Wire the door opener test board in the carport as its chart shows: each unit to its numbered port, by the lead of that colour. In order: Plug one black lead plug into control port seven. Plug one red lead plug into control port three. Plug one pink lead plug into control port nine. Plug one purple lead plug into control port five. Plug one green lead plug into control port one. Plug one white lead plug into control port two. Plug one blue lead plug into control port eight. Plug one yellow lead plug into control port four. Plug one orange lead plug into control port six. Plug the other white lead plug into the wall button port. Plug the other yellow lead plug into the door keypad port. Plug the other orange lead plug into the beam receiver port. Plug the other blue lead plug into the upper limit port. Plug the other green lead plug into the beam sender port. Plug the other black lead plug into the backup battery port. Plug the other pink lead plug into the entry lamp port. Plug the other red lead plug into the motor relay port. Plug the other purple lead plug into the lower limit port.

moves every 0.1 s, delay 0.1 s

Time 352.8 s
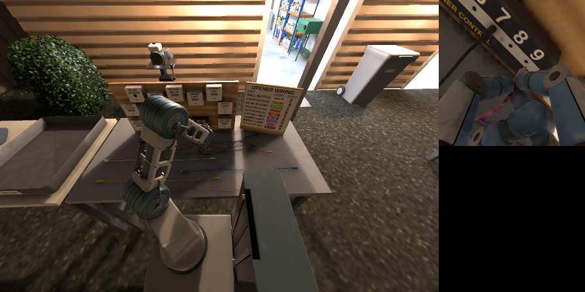C548 R477649426494554584600501507002t500490657i519500658m500511656r524500599e467557333 E410548

hold
hold
hold
R500502504502500500500
R500504508504501500500
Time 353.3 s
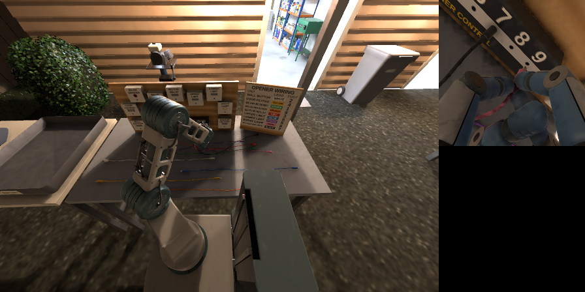C548 R477650427494554584600500507002t500490657i519500658m500511656r524500599e467558335 E410548

R500506510504502500500
R500507510504502500500
R501506508
R503505506501501500500
R503504504
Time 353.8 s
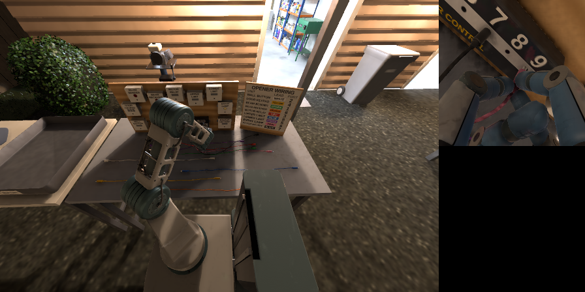C548 R478653432496549587600500504002t500490657i519500658m500511656r524500599e469562340 E410548

R502504504
R502503504
R501502504
R500500505i506500500
R500499505
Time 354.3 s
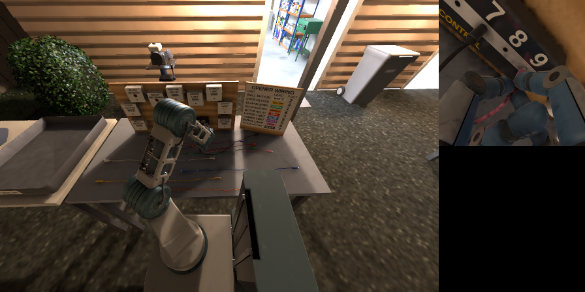C548 R478655434497549587600500504002t500490657i518500658m500511656r524500599e470564342 E410548

R500499504i506500500
Ri503500499
Ri500500499
Ri498500500
hold
R500499504
R500499505
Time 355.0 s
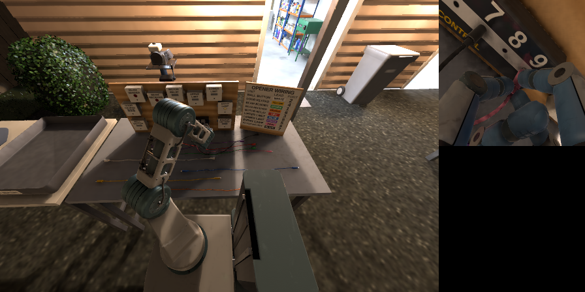C548 R478655434497549587600500504002t500490657i523500658m500511656r524500599e470564343 E410548

R500499506
R500498506
R500498507
R500498509500499500500
R500498509
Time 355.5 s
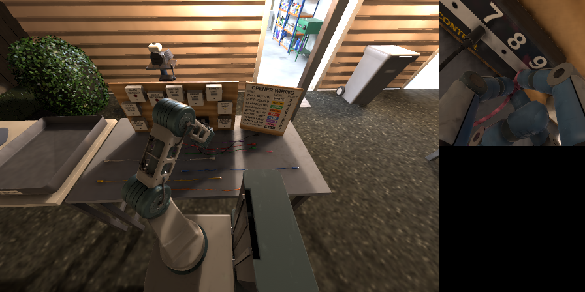C548 R478655435497549587600500504002t500490657i522500658m500511656r524500599e470564343 E410548

R500498509
R500498509
R500499507
hold
hold
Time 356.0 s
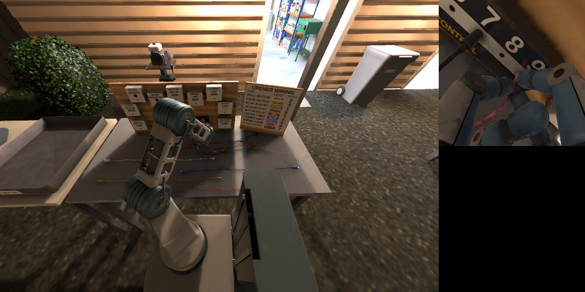C548 R478654437496550587600500504002t500490657i522500658m500511656r524500599e470564344 E410548

R500500505
R500500503
R501500501
R501500500
hold
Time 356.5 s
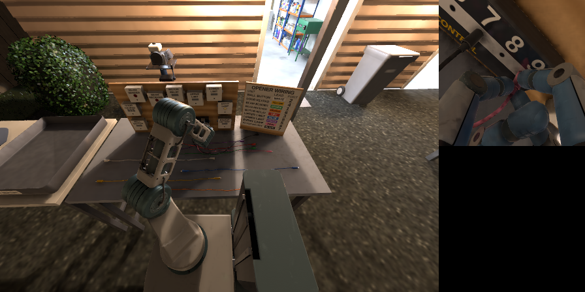C548 R478654436496549587600500505002t500490657i522500658m500511656r524500599e470564343 E410548

R500500500
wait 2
Rt500492500m500506500
Rt500491499
Rt500491499m500506500
Rt500494500m500507500
Rt500498501m500504501
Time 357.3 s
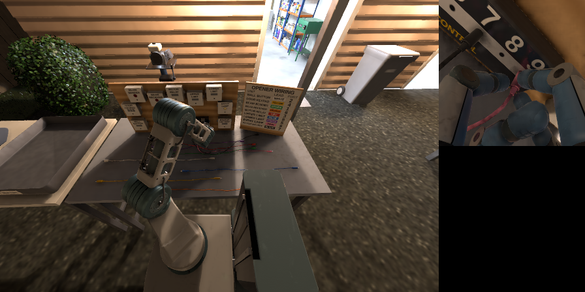C548 R478654436496549587600500505016t500482656i522500658m500517656r524500599e470564343 E410548

hold
Rm500500501
R500500500
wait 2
R500497495
R500493488
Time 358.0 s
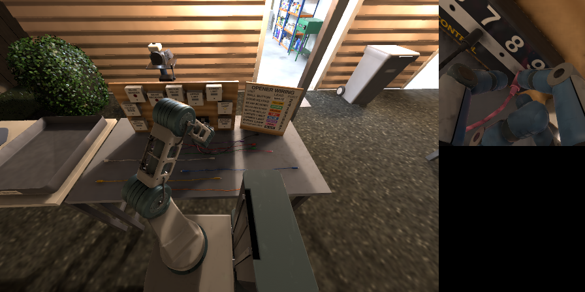C548 R478654436496549587600500505021t500480657i522500658m500520657r524500599e470564343 E410548

R499486478499499500500
R495482471497498500500
R479478475492493499500
R462477482486487498500
R452480490481485497500
